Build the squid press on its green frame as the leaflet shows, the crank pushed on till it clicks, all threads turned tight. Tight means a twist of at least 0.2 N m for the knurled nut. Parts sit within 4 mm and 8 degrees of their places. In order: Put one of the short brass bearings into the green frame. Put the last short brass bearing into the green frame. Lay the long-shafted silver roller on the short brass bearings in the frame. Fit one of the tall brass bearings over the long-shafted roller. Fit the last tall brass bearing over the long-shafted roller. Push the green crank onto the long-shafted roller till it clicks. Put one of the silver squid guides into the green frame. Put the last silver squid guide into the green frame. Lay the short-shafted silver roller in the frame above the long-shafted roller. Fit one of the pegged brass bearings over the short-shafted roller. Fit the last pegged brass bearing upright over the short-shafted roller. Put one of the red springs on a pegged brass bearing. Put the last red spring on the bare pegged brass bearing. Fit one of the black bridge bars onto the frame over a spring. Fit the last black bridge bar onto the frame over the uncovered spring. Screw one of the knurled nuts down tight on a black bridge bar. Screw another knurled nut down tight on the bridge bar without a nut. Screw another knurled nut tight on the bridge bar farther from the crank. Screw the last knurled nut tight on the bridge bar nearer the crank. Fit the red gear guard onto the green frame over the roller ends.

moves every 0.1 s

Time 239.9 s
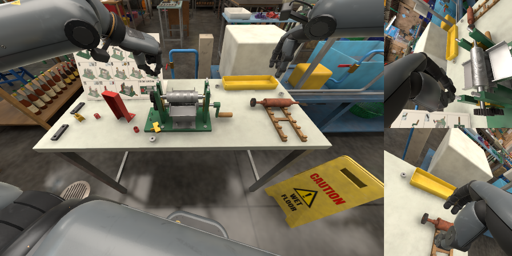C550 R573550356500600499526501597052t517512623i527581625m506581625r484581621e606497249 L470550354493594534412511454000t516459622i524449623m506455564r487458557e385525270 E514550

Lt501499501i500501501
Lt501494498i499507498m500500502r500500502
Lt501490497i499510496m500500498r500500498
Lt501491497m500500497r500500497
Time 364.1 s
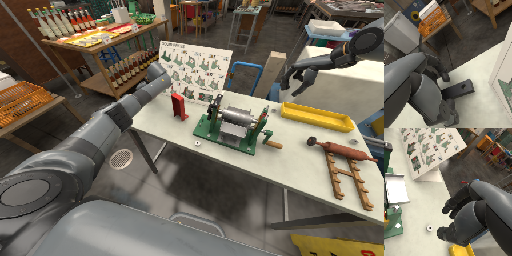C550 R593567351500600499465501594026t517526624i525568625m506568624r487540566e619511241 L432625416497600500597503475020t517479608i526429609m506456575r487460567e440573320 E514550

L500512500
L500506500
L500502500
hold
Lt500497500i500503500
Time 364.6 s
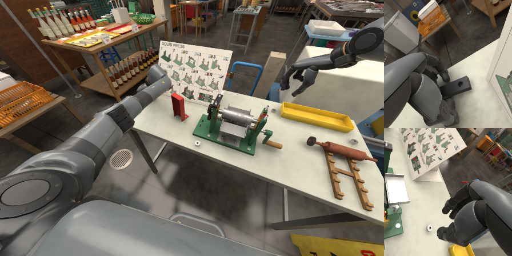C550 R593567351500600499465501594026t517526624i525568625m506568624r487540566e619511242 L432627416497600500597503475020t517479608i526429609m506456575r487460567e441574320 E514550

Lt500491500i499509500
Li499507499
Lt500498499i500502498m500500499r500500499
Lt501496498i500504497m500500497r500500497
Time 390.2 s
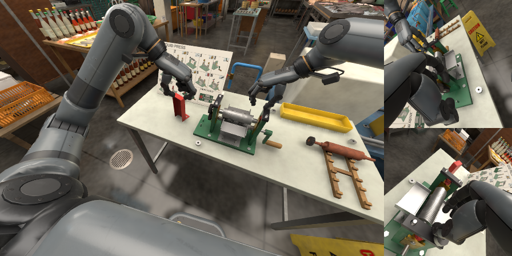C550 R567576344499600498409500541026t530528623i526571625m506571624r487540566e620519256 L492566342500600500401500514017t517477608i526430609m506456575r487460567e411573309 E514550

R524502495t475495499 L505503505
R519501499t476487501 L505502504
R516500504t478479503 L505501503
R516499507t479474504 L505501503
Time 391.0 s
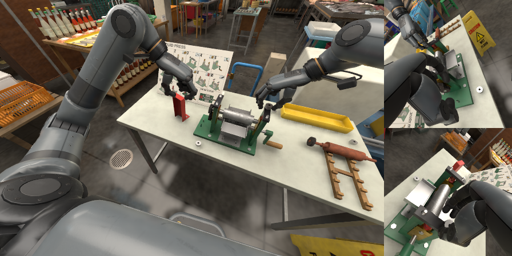C550 R572576339500600499408500540028t516526623i526571625m506571624r487540566e622519249 L492567341500600500401500514017t517477608i526430609m506456575r487460567e412573309 E514550

R501503504t500494500e498497502 L502502502
R486499498500499500500t513512502e497495501 L496500500
R477495494t515517502
R476495493t510513500 L497499499
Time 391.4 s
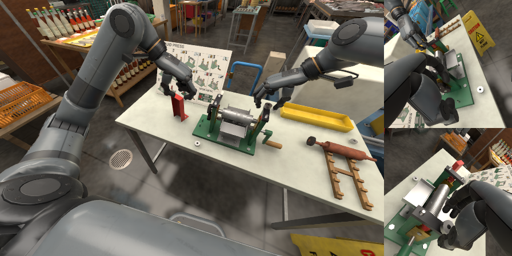C550 R569575339500600500408500540038t512516624i526571625m506571624r487540566e620517249 L492567341500600499401500514017t517477608i526430609m506456575r487460567e410573308 E514550

R485492496
R503486502t502508499
R516485505t500503500 L500500500
R521491505
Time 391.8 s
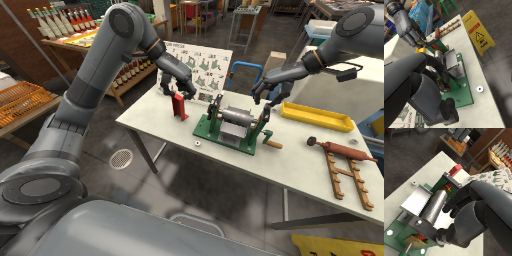C550 R568571339500600500408500540030t517524623i526571625m506571624r487540566e620516249 L491567341500600499401500514017t517477608i526430609m506456575r487460567e410573307 E514550

R519497503t500499500 L502500499
R511500502t500499500 L502500500
hold
hold
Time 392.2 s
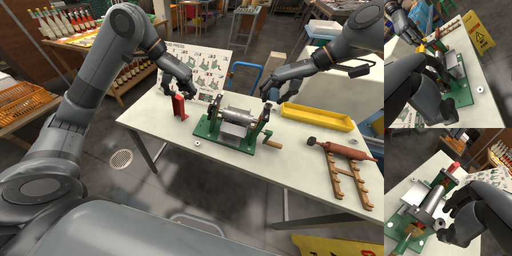C550 R573570340499600500408500540031t517523623i526571625m506571624r487540566e620517249 L492567341500600499401500514017t517477608i526430609m506456575r487460567e410573308 E514550

hold
hold
R500506499
R500511499
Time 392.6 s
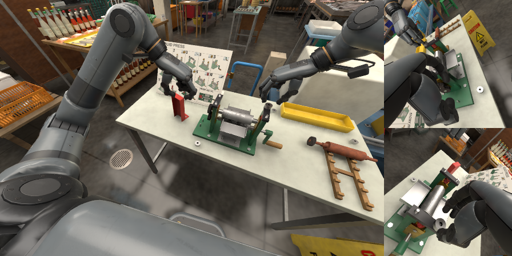C550 R573571340500600500408500540031t517523623i526571625m506571624r487540566e620518249 L492567341500600499401500514017t517477608i526430609m506456575r487460567e410573308 E514550

R500512500500501499500
R500511500e499498501
R499507500
hold
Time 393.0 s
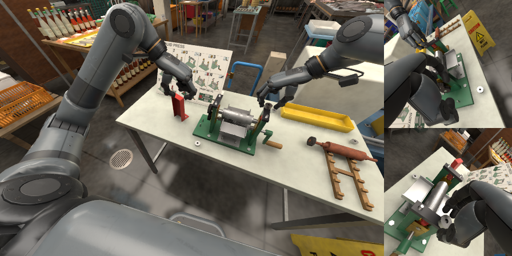C550 R573575340500600500409501540031t517523623i526571625m506571624r487540566e620518249 L492567341500600499401500514017t517477608i526430609m506456575r487460567e410573308 E514550

hold
hold
R501501500t500505500i499493500m500495500
Rt500511500i499488500m500489500
R500501500500501500500t500511500i499491500m500489500
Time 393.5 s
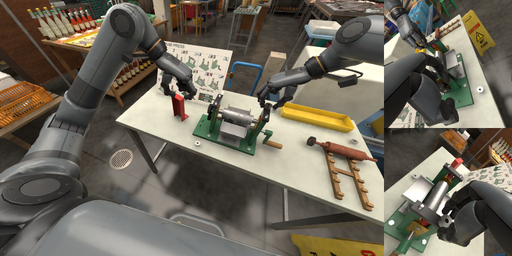C550 R573576340501600500409501540021t517528624i525565625m506566625r487540566e620518249 L492567341500600499401500514017t517477608i526430609m506456575r487460567e410573308 E514550

R500500500t500501500i500498499m500495500
Rt501507498i499493498m500498499
R501501500500503500500t503523492i499485495m500491495r500501498
R501500500500512500500t504530488i498482494m500487493r500500497
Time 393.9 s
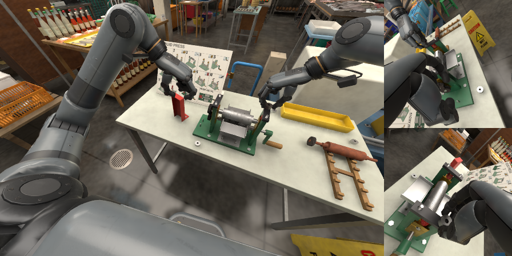C550 R573576340501600500410501543017t517529624i525563625m506562624r487540566e620518248 L492567341500600499401500514017t517477608i526430609m506456575r487460567e410573308 E514550

R500500500500521500500t504530488i498482494r500500497
R500500500500525500500t505532487i498480493m500486494r500500497
R501500501500525500500t507535484i498479492m500484493r500500497
R501500501501519500500t509538481i498477490m500483491r500500497
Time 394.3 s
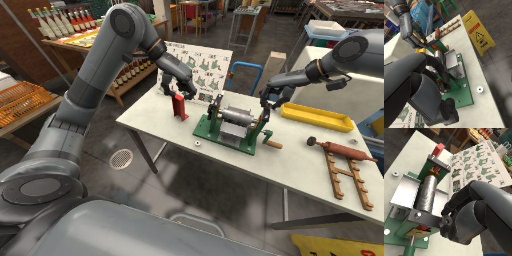C550 R573576340500600499428501570015t512530623i525562625m506562624r487540562e621516243 L492567341500600499401500514017t517477608i526430609m506456575r487460567e410573308 E514550

R501500501501513500500t511538482i498478491r500500497
R501500501500510500500t512537482i498479491
R501499501500509500500t512536483m500483492r500501497e499495496
R501499501500509500500
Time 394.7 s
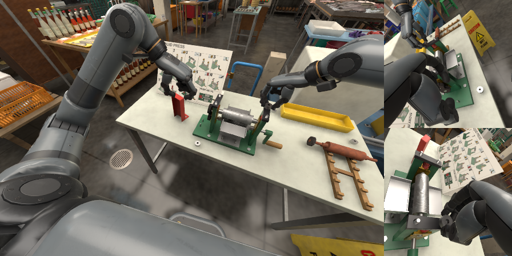C550 R573576340500600499441501581015t512531623i525562625m506562624r487541559e621515240 L492567341500600499401500514017t517477608i526430609m506456575r487460567e410573308 E514550

R501500500500510500500t512535484i498480492m500484492
R501500500500510500500t513534485i498481493m500485493r500501499
R501500500500509500500
R501500500500509500500r500501499
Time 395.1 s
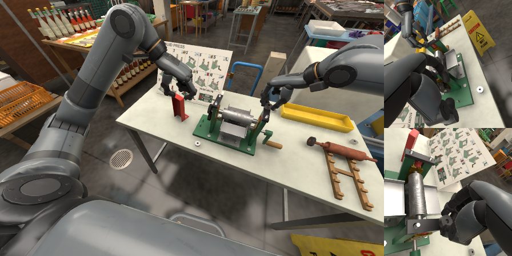C550 R573576340500600500452500588015t513530623i525562625m506562624r487542557e621514238 L492567341500600499401500514017t517477608i526430609m506456575r487460567e410573308 E514550

R501500500500509500500t512533486
R500500500500509500500m500486493
R500499500500510500500
R500499500500510500500t513532486i498482493
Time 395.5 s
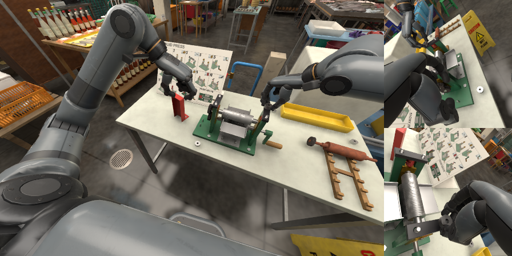C550 R573576340500600500462500592015t513530623i525562625m506562624r486543556e621514238 L492567341500600499401500514017t517477608i526430609m506456575r487460567e410573308 E514550

R500500500500510499500
R500500500500509499500
R500500500500496500500
R500500500500493501500
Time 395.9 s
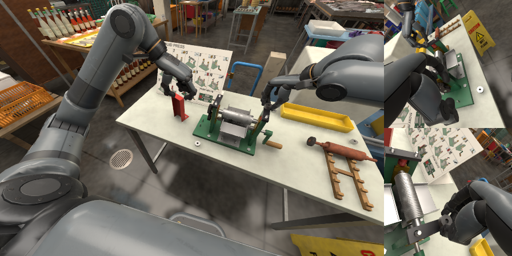C550 R573576340500600500469500595015t514530623i525562625m506561624r486543556e621514238 L492567341500600499401500514017t517477608i526430609m506456575r487460567e410573308 E514550

hold
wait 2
Rt507517495i499490497m500493497
Rt500501500i500500501m500499500
Rt500499500i500501500m500501500
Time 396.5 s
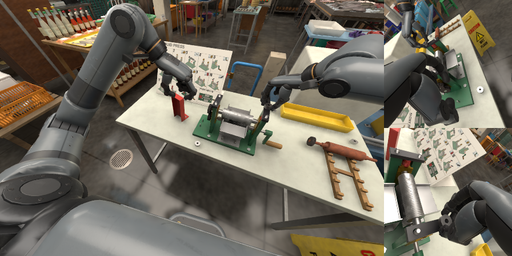C550 R573576341499600500467500594018t514529624i525564626m506562624r486543556e621514238 L492567341500600499401500514017t517477608i526430609m506456575r487460567e410573308 E514550

Rt501499500i500502500m500501500
Rt501499499i500502499m500502499
Rt501498500i500503500m500503500
Rt502493500i501507499m500509500r500499504
Rt502495500i501505499m500507500r500499505
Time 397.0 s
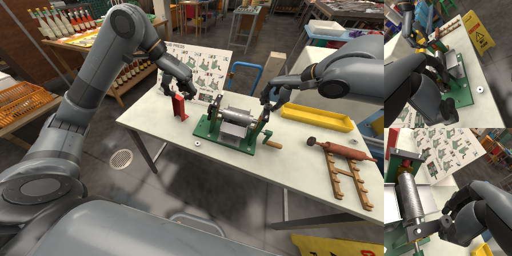C550 R573576340499600500467500594026t515525623i525568625m506567624r487542557e621514238 L492567341500600499401500514017t517477608i526430609m506456575r487460567e410573308 E514550

Rm500504500r500499505
Rt501500500r500499506
R499494499r500499505 L497500504
R498485499r500499504 L493500510
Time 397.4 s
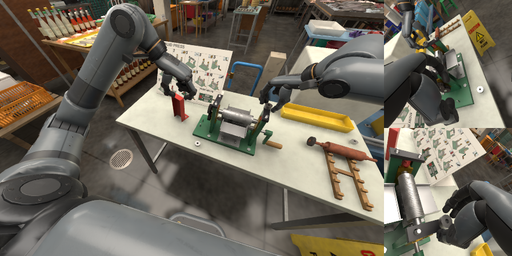C550 R573575340499600500467500594032t517522623i526571624m506571624r487541564e621514237 L491567342500600499401500514017t517477608i526430609m506456575r487460567e410573308 E514550

R489478498500498500500t500497500i500503500m500503500 L487500520
R475476496500494500500r500500501 L480500530
R461484494500490499500 L476500535
R451497493500488499500e490489517 L476500535e496486502
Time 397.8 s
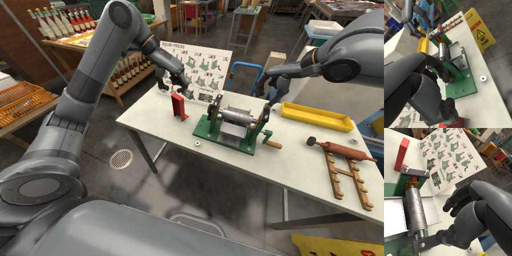C550 R565567339499600500462500592037t517520623i526573624m506573624r487540566e620511239 L485567351500600499401500514017t517477608i526430609m506456575r487460567e410571309 E514550

R448505492500488500500e489489520 L480500530e494482502
R447507491500487501500e488491523 L485500522
R447508491500487500500e487493525 L491500513
R448508491500487500500e484493527
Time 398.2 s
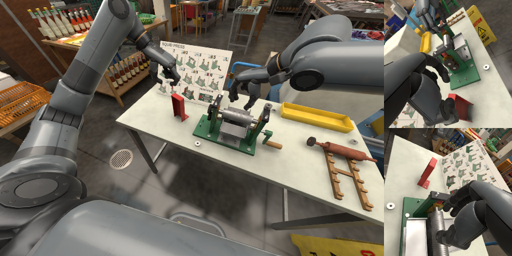C550 R541569335501600500443501582038t517519623i526574624m506574624r487540566e614507249 L477567363500600499401500514017t517477608i526430609m506456575r487460567e409566310 E514550

R447508491500487501500e482493527 L499500501500499500500
R447507491500488501500
R450512491500488500500
R455521492500488500500
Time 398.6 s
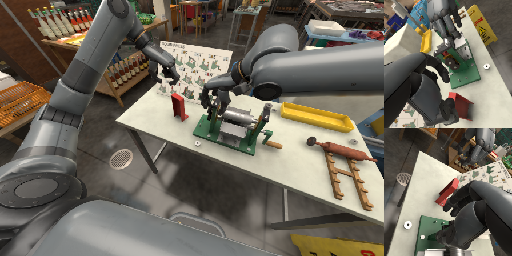C550 R518573331501600499429501570038t517519623i526574624m506574624r487540566e606505262 L477567363500600499401500513017t517477608i526430609m506456575r487460567e409566310 E514550

R466533494500491501500e482506527
R482545497500496501500e488511523
R494551498
R500550499
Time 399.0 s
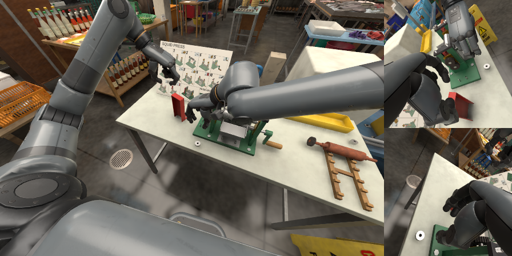C550 R508588330501600499423501564038t517519623i526574624m506574624r487540566e600510272 L477567363500600499401500513017t517477608i526430609m506456575r487460567e409566309 E514550

R501543499
R501530500
R501518500
R501507500
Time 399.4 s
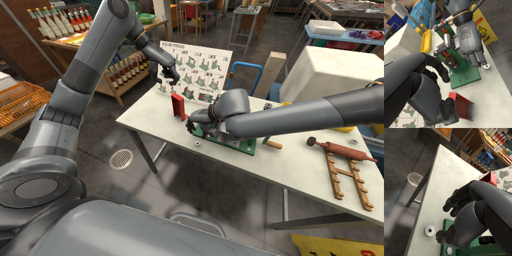C550 R508605329500600499423501564038t517519623i526574624m506574624r487540566e601519277 L477568363500600499401500513017t517477608i526430609m506456575r487460567e409566309 E514550

hold
hold
hold
R500507500
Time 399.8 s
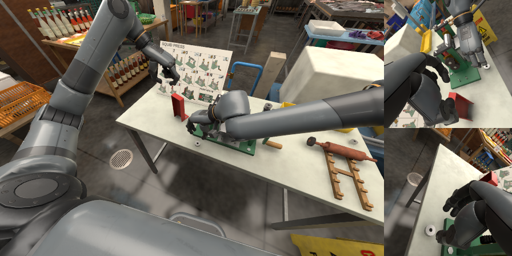C550 R508605329500600500423500564038t517519623i526574624m506574624r487540566e601520278 L477567363500600499401500513017t517477608i526430609m506456575r487460567e409566309 E514550

R501515500
R502524500
R501529500500499500500e499520508
R501528500e499519507
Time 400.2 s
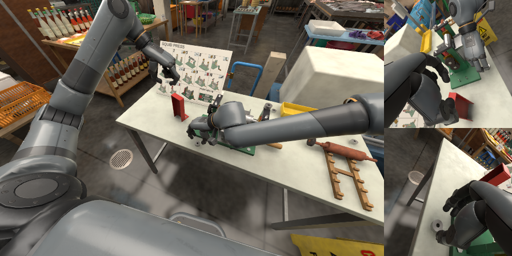C550 R509614329500600499423501564038t517519623i526574624m506574624r487540566e601527280 L477567363500600499401500513017t517477608i526430609m506456575r487460567e409566309 E514550

R501523499e500519505
R500517499e502517503
R500512500
R500506500
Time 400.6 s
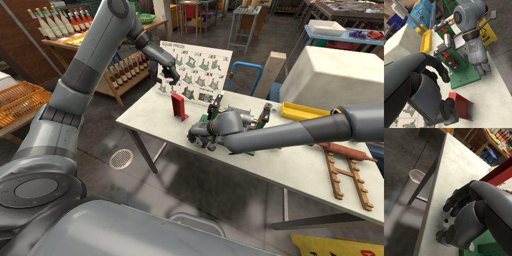C550 R509623329500600499423501563038t517519623i526574624m506574624r487540566e602534282 L477567363500600499401500513017t517477608i526430609m506456575r487460567e409566309 E514550

R500502500
hold
Rt500503500i500498500m500498500
Rt500509500i499492500m500493500
Rt500512500i499489500m500489500
